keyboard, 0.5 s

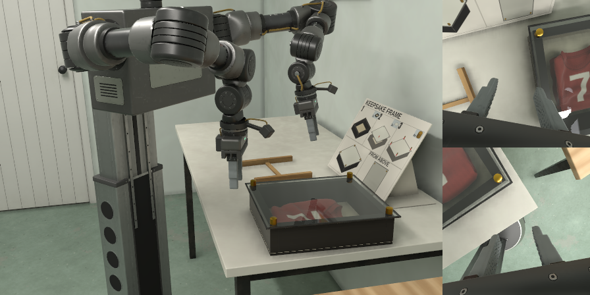R 22 428 1111, 0 100 0, -20 0 -98, 49. L 287 426 1490, 20 98 -7, -29 -1 -96, 56. Base. Camera 639, -1 29 96, 100 4 0

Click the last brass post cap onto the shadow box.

L> a13 r1 w54 i1 q4 j2 z3
